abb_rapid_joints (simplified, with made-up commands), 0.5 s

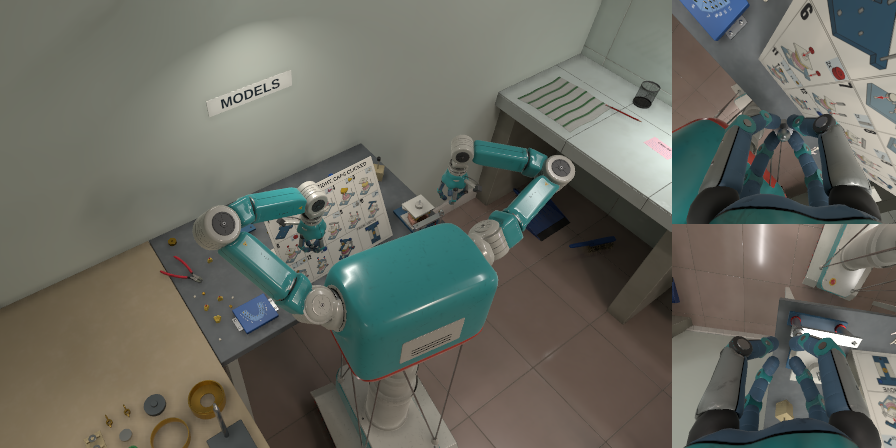R joints 63 93 -39 132 109 -97 -5, 320 -344 147, -1 -1 -100, 45 89 -1, 21, tips 0 -17 123, 17 0 123, 0 18 123, -17 0 123. L joints 132 68 -99 134 -56 72 100, 292 173 185, 0 1 -100, 95 31 1, 15, tips 0 14 123, 14 0 122, 0 -14 122, -14 0 122. Torso joints 372. Base. Camera -634 542 1474, 58 -28 -77, -42 -91 2
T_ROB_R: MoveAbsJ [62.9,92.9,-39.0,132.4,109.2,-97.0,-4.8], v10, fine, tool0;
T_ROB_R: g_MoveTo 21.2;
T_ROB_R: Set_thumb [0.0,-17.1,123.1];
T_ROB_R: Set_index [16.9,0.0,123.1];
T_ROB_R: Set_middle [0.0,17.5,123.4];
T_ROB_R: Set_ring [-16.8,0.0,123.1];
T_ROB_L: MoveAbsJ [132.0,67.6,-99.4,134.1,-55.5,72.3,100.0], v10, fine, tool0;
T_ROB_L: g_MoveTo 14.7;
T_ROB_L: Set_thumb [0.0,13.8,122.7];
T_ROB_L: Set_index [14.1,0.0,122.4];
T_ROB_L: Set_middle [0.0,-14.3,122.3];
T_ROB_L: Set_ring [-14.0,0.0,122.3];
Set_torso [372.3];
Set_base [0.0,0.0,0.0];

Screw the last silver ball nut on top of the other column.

T_ROB_R: Set_thumb [0.0,-16.8,123.2];
T_ROB_R: Set_index [16.8,0.0,123.3];
T_ROB_R: Set_middle [0.0,17.4,123.5];
T_ROB_R: Set_ring [-16.2,0.0,123.0];
T_ROB_L: MoveAbsJ [132.4,48.3,-100.7,122.6,-54.8,65.1,124.6], v200, fine, tool0;
T_ROB_L: g_MoveTo 0.5;
T_ROB_L: Set_thumb [0.0,6.4,118.6];
T_ROB_L: Set_index [3.3,0.0,116.8];
T_ROB_L: Set_middle [0.0,-3.2,116.8];
T_ROB_L: Set_ring [-3.2,0.0,116.7];
